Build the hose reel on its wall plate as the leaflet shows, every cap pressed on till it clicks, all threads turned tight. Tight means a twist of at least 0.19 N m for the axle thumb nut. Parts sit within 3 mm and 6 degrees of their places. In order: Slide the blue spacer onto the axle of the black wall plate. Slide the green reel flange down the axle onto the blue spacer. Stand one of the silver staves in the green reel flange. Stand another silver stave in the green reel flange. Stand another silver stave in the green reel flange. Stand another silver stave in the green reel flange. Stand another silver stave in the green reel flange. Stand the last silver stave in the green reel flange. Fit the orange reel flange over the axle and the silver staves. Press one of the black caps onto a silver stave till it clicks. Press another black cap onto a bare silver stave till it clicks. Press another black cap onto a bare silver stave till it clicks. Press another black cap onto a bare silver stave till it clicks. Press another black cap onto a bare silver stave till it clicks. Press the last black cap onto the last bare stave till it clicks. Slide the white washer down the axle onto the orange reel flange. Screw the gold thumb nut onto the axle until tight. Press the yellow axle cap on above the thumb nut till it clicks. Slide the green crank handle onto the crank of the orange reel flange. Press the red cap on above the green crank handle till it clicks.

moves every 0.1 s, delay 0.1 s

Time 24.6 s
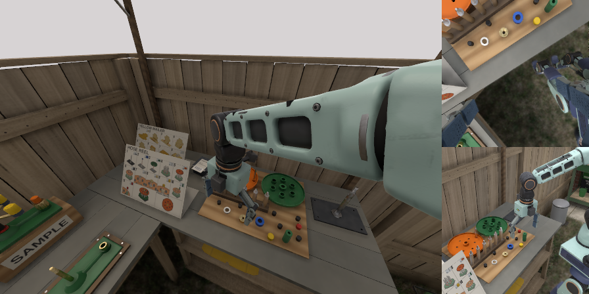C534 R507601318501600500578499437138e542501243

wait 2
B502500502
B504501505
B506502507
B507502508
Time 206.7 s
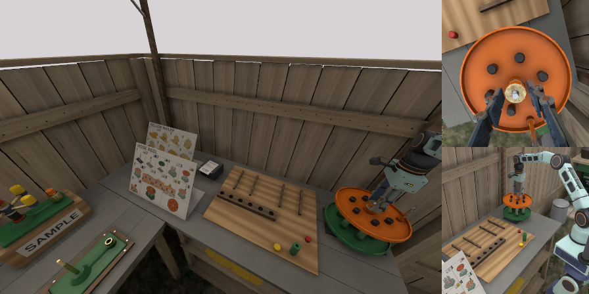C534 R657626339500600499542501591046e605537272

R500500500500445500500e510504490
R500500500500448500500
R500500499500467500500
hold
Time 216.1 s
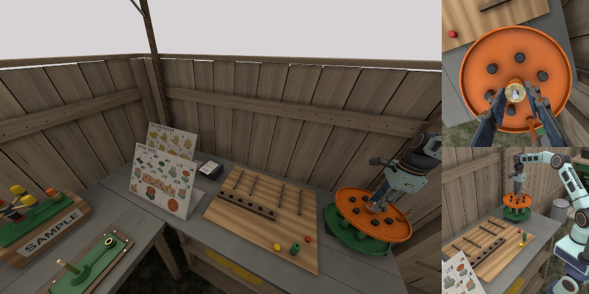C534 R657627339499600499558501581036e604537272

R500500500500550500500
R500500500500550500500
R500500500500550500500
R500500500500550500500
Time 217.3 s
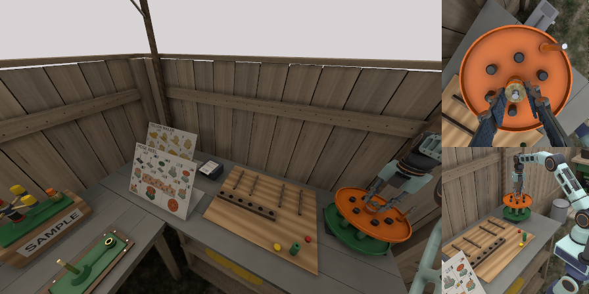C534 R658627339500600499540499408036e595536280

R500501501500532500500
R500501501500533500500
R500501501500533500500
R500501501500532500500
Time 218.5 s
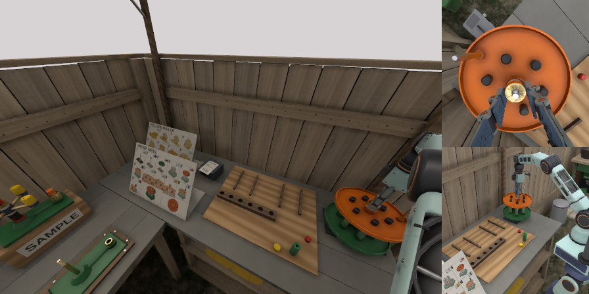C534 R658627339500600499413500451036e590537286

R500501501501532500500
R500501501501532500500
R500501501500533500500
R500500500500495500500
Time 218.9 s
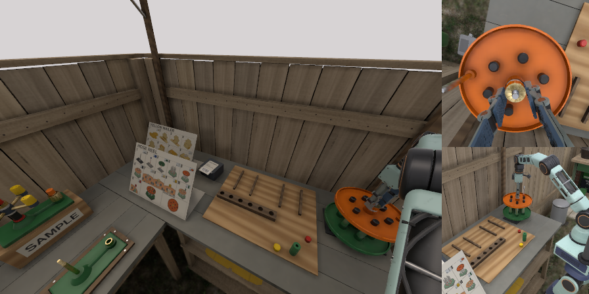C534 R657627339500600499400500497036e588538288

hold
hold
hold
hold
R500500499500507500500
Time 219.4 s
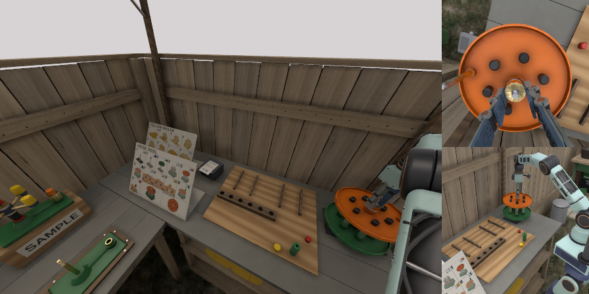C534 R657627339501600499401500487034e588537288

R500500499500516500500
R500500499500521500500
R500500499500521501500
R500500498500515501500
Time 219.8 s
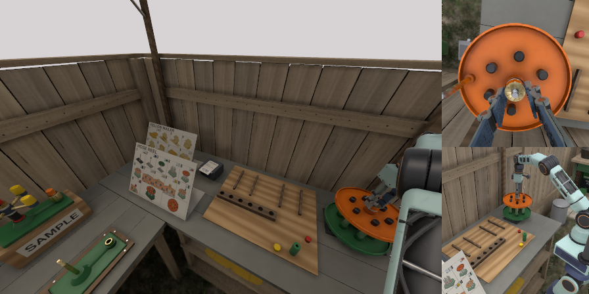C535 R657627339501600500400501506036e587538288

R500500498500508500500
hold
hold
R500500500500500500500
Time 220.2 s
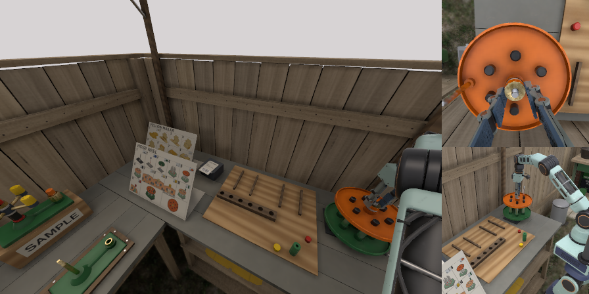C535 R658627339500600500401500514036e587538289

hold
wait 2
R500500500500500500516
hold
hold
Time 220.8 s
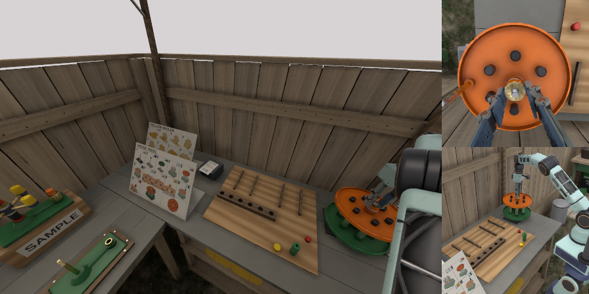C534 R658627339500600500401500514040e587538289

hold
hold
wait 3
R499486498499499500500
R497471497499496500491
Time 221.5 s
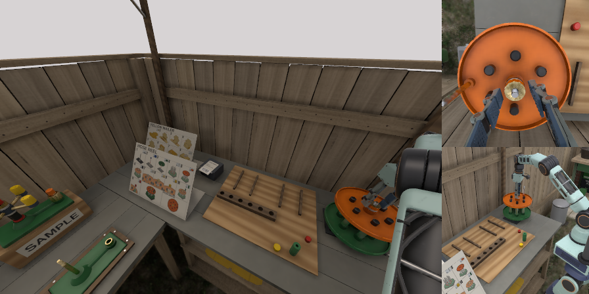C534 R658627339500600500401500514052e587538289

R490461496500489500500
R480461495500484500500
R468469493500481500500
R459483491500481500500
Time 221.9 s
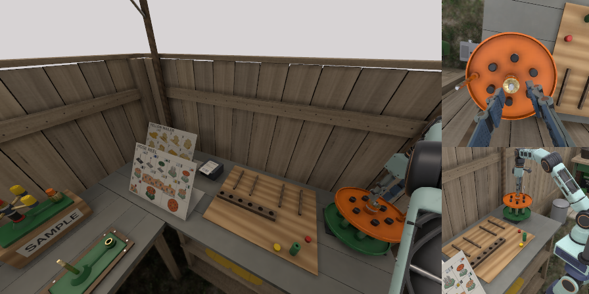C534 R653612338500600500400500499044e583531285

R454496490499481500500
R453506489499481500500
R454514490499481501500
R456518490500481501500
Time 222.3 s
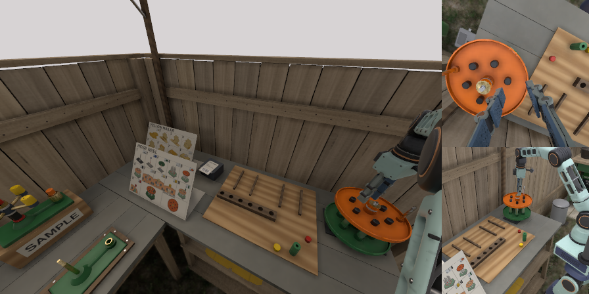C534 R635609334501600500404501471044e570518276

R458521490500481500500
R457523490500481500500
R459525491499481500500
R460527491499482501500
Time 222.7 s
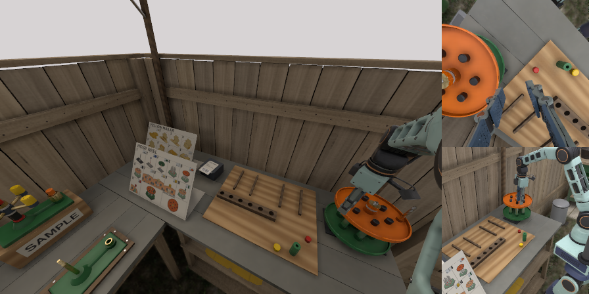C534 R616618329501600500417501445044e562511268

R461527491499482501500
R461528491500481500500
R462527492500481500500
R461528491500481501500
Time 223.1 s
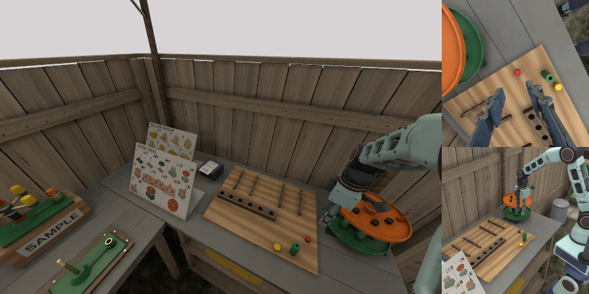C534 R599630325501600500435500424044e557509265

R461529491500481501500
R462529491500481500500
R462530492500481500500
R463530492500482500500
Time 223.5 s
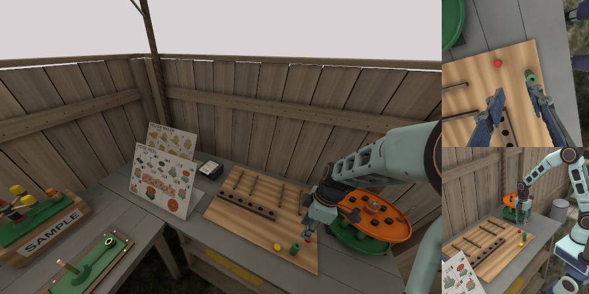C534 R582642321500600500460500408044e554509266

R464532492500482500500
R467532492500482500500
R475529494500484501500
R484524496500488501500
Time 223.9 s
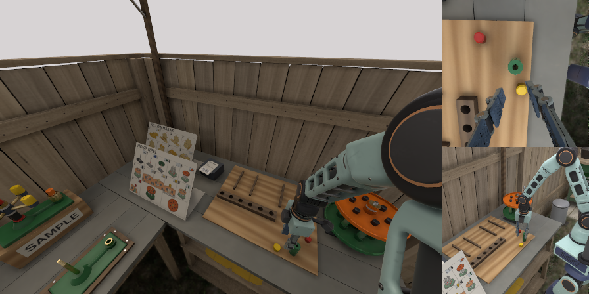C534 R567656318501600500487500401044e552512272

R493514498500494501500
R498505499500498500500
hold
hold
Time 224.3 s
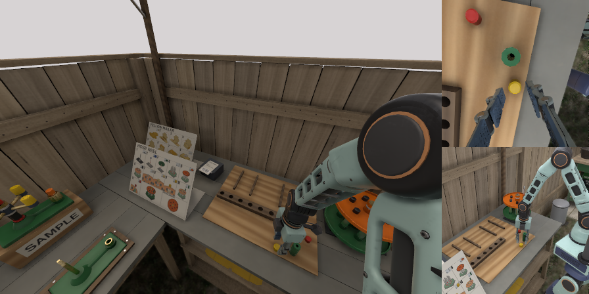C534 R562663316500600500498500400044e552514276

R500503502500501501500
R500508502
R500515501500501500500
R500519500
